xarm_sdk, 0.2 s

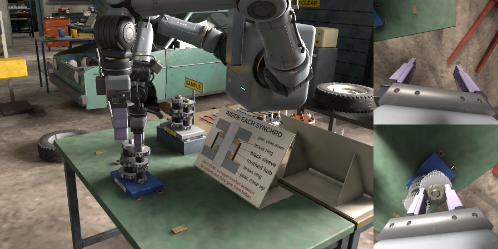R 411 -154 181, 0 0 -100, 23 97 0, 46. L 500 343 446, 0 0 -100, 0 100 0, 94. Base. Camera 529 1131 732, -22 -92 -34, -97 22 1
right.set_servo_cartesian([411.4, -153.5, 181.3, 180.0, 0.2, 166.5])
right.set_gripper_position(420)
left.set_servo_cartesian([499.7, 343.1, 446.2, -180.0, 0.0, 180.0])
left.set_gripper_position(850)
base.move(0.0, 0.0, 0.0)

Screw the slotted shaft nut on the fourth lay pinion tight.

right.set_servo_cartesian([411.4, -153.4, 181.3, 180.1, 0.2, 166.3])
right.set_gripper_position(58)
left.set_servo_cartesian([499.7, 343.1, 446.3, -180.0, 0.0, 180.0])
base.move(-0.2, 0.0, 0.0)
